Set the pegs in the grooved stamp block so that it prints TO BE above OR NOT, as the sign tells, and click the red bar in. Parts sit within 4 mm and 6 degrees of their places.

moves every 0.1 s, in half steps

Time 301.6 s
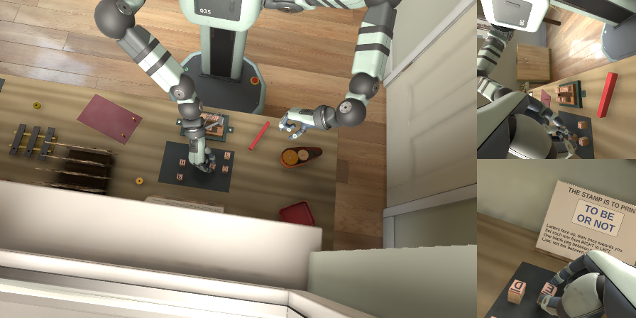C572 R500746321549585480466497406005t513527604i513553605m505536557r492534551e440666388 L553713337469587462577500437013t512479604i513442605m506464562r491466555e599647402

R501438541500490500500r500500498 L497498505500462502500
R500450566500486500500 L497498505498462502500
R501476588500484500500m500500498r500500498 L497498503498464500500
R503496597500484500500 L497498503498466500500
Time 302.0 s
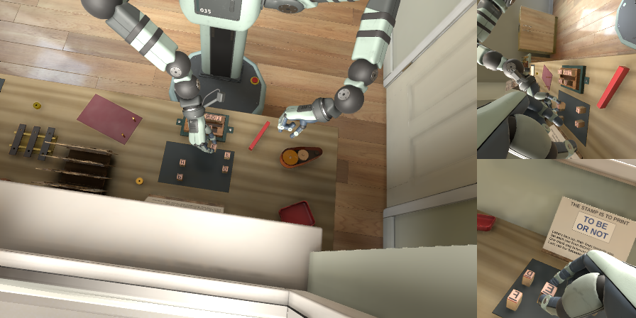C572 R500738336551585485476497403005t513527604i513553605m505536555r492534549e435656394 L553713337480586454592500460013t512479604i513442605m506464562r491466555e602644409

R504502595500484500500e474488515 L495498503498468500500
R503506580500486500500m500501498r500501499 L497498503500476502500
R501510560500490500500 L498498502500488500500
R502508537
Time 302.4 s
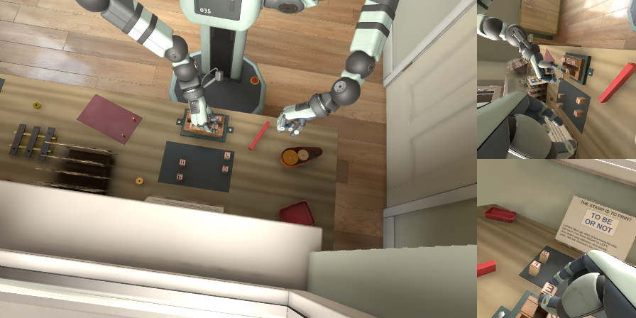C572 R501739351552585489484496401006t513527604i513553605m505537553r492534548e431654397 L553713337486586451597500474013t512479604i513442605m506464562r491466555e603643413

R500504516502498500500
Rr500501499
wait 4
L497498503
hold
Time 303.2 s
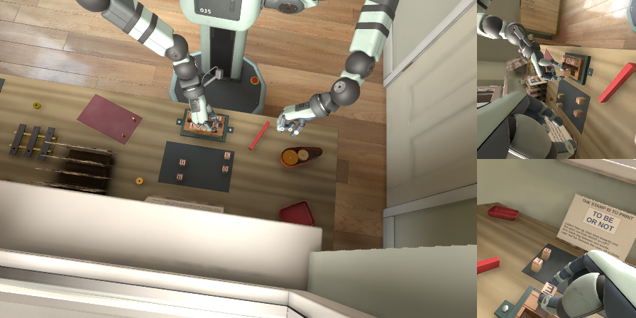C572 R501740352552585490485497401006t513527604i513553605m505537553r492535547e431654397 L553713337486586451596500474013t512479604i513442605m506464562r491466555e603643413

hold
hold
R498510502502500498500
R495520503504502499500
R495520503
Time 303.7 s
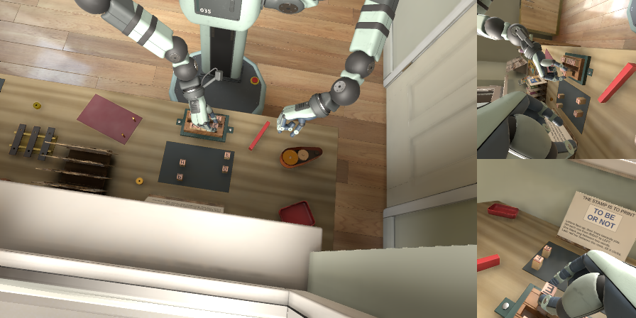C572 R501741352552585491485498401006t513527604i513553605m505537553r492535547e430655396 L553713337486586451596500474013t512479604i513442605m506464562r491466555e603642413

R498514502502500500500
R498512502
R497510503
R499510504
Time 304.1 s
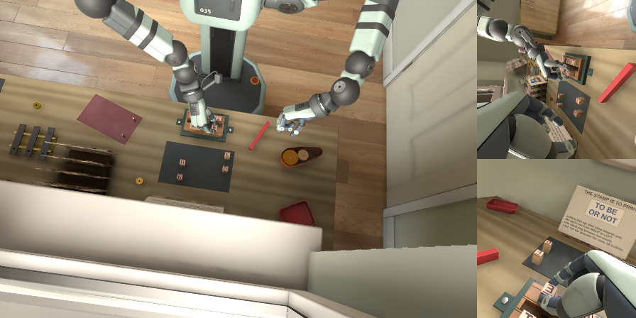C572 R501745352552585492484500401006t513527604i513553605m505537553r492535547e431657395 L553713337486586451596500474013t512479604i513442605m506464562r491466555e603642413

R500510502
R500510502
R500506502
hold
